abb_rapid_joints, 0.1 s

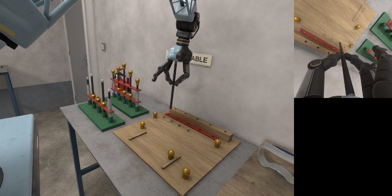R joints -11 42 19 78 -6 64 -101, 763 322 262, -8 10 -99, -62 78 12, 5, tips 0 -16 175, 30 96 176, 0 12 177, -30 106 172. Torso joints 575. Camera 219 -256 466, 52 78 -36, 84 -54 4
MoveAbsJ [-10.6,41.5,18.7,78.1,-5.9,63.5,-100.9], vmax, fine, tool0;
g_MoveTo 4.8;
Set_thumb [0.0,-16.4,174.9];
Set_index [30.3,95.5,175.5];
Set_middle [0.0,11.7,177.4];
Set_ring [-30.3,106.0,171.6];
Set_torso [575.2];

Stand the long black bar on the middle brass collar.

MoveAbsJ [-13.3,39.6,20.2,80.7,-6.2,63.1,-99.9], vmax, fine, tool0;
g_MoveTo 0.0;
Set_thumb [0.0,9.4,161.8];
Set_index [30.3,95.2,175.7];
Set_middle [0.0,-26.7,154.1];
Set_ring [-30.3,108.1,170.6];
